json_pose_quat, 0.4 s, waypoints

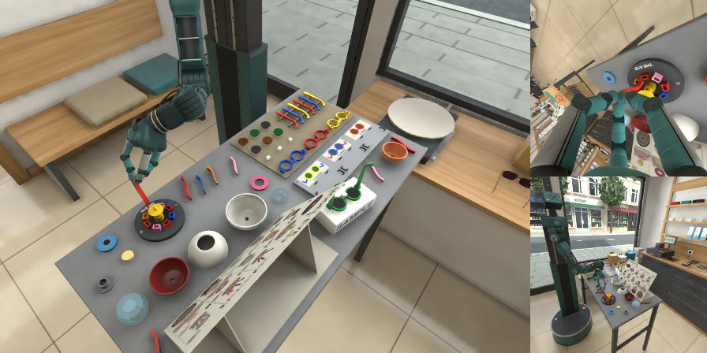R 510 223 132, 58 -1 -81, -39 87 -29, 0, tips 0 -9 153, 4 2 151, -9 5 153. Base. Camera 719 824 759, -51 -41 -75, -63 77 1
{"arm": {"position": [0.510, 0.223, 0.132], "rotation": [0.295, -0.239, 0.922, -0.083], "gripper": 0.000, "thumb": [0.000, -0.009, 0.153], "index": [0.004, 0.002, 0.151], "middle": [-0.009, 0.005, 0.153]}, "base": [0.000, 0.000, 0.000]}

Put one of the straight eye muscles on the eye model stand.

{"arm": {"position": [0.509, 0.223, 0.114], "thumb": [-0.001, 0.000, 0.148], "index": [0.003, 0.002, 0.151], "middle": [0.001, -0.004, 0.146]}}
